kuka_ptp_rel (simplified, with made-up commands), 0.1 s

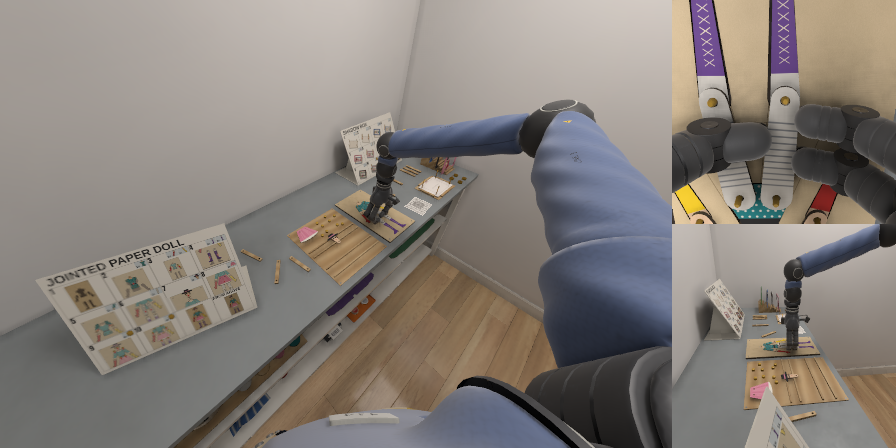R joints 95 43 -116 84 -68 6 16, 846 -387 9, 0 0 -100, -43 90 0, 13, tips 0 -20 159, 15 16 160, -15 16 160. Torso joints 702. Base. Camera 138 -26 718, 70 -16 -69, -22 -97 0

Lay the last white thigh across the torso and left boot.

GRIP(0.0)
